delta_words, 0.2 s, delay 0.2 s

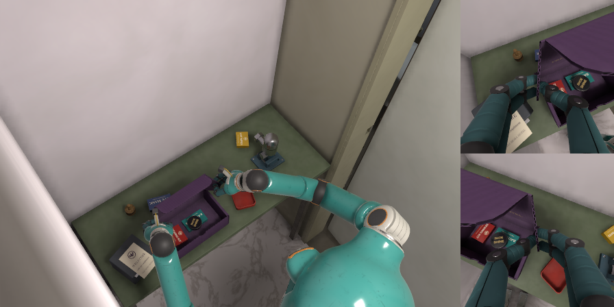R -5 1491 811, -54 76 35, 46 -9 89, 0, tips 0 -8 144, 12 6 146, -12 7 145. L -207 1494 653, -21 77 60, 97 9 22, 0, tips 0 9 144, 12 -5 145, -12 -5 145. Base. Camera 1660, 2 85 53, 100 -3 0

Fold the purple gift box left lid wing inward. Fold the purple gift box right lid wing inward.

R left 10 down 5 near 17 cw 11 tipleft 3t500520488i500481490m500484492 L right 18 down 6 away 6 tipaway 3 ccw 11 tipright 1 open 1t500477486i500520490m500517491 B500500500
